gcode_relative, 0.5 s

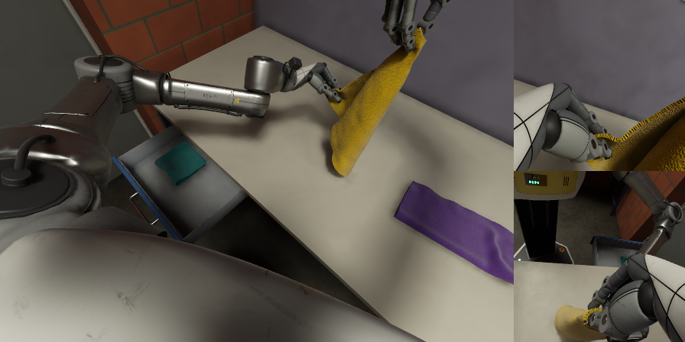R 591 -79 1234, 8 -31 -95, -57 77 -29, 0, tips 18 46 134, 25 61 136, 6 58 135, -11 53 131. L 668 3 1029, -2 -86 -51, -99 8 -10, 0, tips 17 -42 136, 25 -54 136, 6 -56 137, -11 -52 132. Base. Head 22 58. Camera 121 27 1430, 49 20 -85, 37 -93 0

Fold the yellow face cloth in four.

T1 G91 G1 X28.6 Y-12.9 Z-1.2 A2.6 B4.7 C-12.6 S0.0
T1 M100 (middle) -0.7 -1.1 0.2
T1 M100 (ring) 0.0 -0.9 0.0
T2 G91 G1 X14.7 Y15.3 Z8.4 A7.9 B-3.5 C5.2 S0.0
